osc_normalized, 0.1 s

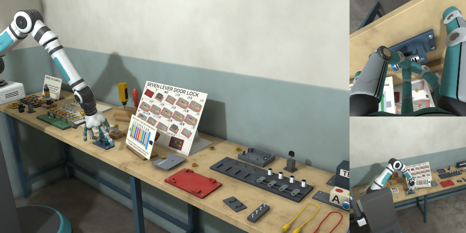R 269 -513 45, 25 -5 -97, 97 4 25, 0, tips 0 -5 132, 89 -29 145, 6 6 132, -6 5 133, -100 -33 140. Base. Camera -876 -1740 750, 77 53 -35, 55 -83 -5

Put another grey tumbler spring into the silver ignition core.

[0.002, -0.001, -0.010, 0.000, 0.000, 0.000, 1.00, 0.000, 0.000, 0.000, 0.000, 0.000, 0.000, 0.000, 0.000, 0.000, 0.000, 0.000, 0.000, 0.000, 0.000, 0.000, 0.000, 0.000, 0.000]
